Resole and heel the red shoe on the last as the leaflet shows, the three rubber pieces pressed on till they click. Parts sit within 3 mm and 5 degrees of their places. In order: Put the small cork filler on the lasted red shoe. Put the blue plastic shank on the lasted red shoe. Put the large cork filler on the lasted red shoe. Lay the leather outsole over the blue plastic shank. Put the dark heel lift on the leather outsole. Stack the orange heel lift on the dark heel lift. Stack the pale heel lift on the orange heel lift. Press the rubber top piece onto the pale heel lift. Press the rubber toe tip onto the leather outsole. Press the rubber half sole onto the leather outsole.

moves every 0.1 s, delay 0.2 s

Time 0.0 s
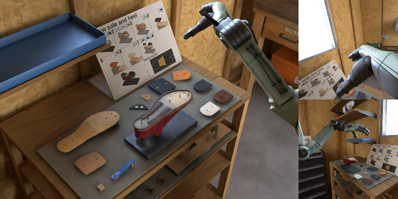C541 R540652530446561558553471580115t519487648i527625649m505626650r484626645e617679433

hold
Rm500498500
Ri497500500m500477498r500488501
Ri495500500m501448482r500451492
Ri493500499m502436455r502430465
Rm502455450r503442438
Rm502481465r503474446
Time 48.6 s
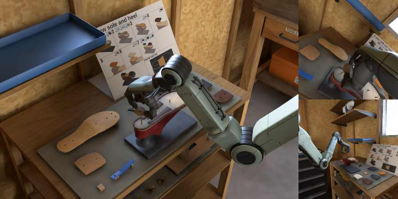C541 R493709476499600501430499572021t522528629i523584631m508554576r486551568e575712442

R500502499
hold
hold
hold
R500501500500501501500
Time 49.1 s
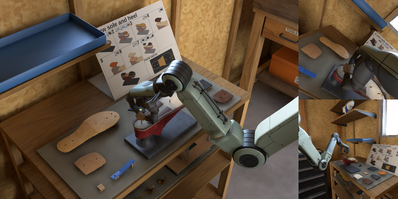C541 R493711475500600500431500573021t522528629i523584631m508554576r486551568e577713440

R501502500499502502500
R501503500499502503500
R501504500499502502500
R500506500
R500508500
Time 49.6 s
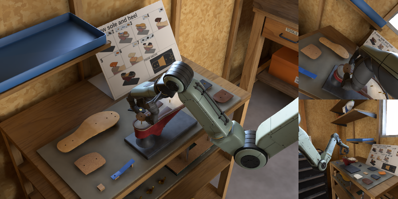C541 R493712474497600499433499574021t522528629i523584631m508554576r486551568e579714440

R500510500500500501500
R500511500
R500510500
R500509500
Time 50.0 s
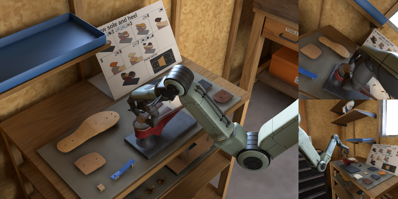C541 R493715475496600498434499575021t522528629i523584631m508554576r486551568e581716439

R500506500
hold
hold
hold
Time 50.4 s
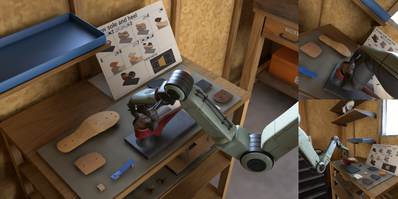C541 R493719475496600498434498575021t522528629i523584630m508554576r486551568e583717439

hold
Rt500502499i500497499
Rt499500500i500499500
Rt500499500i500501500
R500500500
Rt500498500i500502500
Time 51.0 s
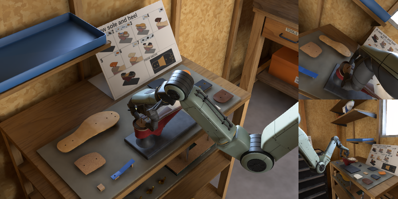C541 R493719475496600498434498575021t522528629i523584631m508554576r486551568e583717439

Rt500498500i500502500
Rt500497500i499504500
Rt500498500
Ri500503500
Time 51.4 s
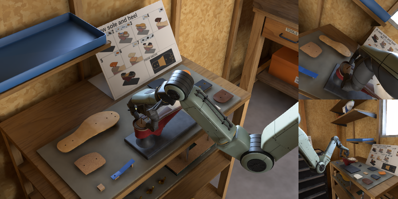C541 R493719474496600498434498575024t522526629i523586630m508554576r486551568e583717439

hold
hold
hold
R500493500
R500484499t501502500i500499500m500499514r500497512
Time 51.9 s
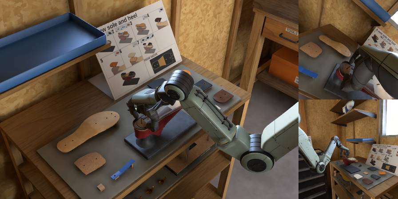C541 R493719475496600498434498575027t522525629i522589630m508554576r486551568e583717439

R498476497501500499500t500505500i500495500
R496474493502500498500t500509500i500492500
R493481487502500496500t500510500i501490500
R490492483503499495500t500499500i500499500
